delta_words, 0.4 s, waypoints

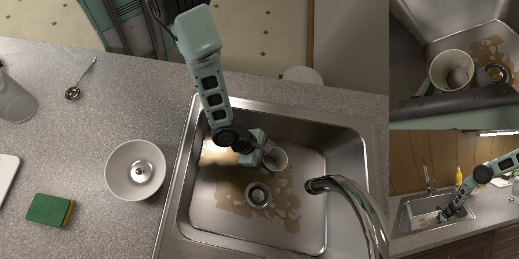R 228 687 155, 73 63 -26, -33 0 -94, 78. Camera 753, -3 93 36, 100 3 0

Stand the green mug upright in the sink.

R left 1 down 4 tipaway 0 open 26
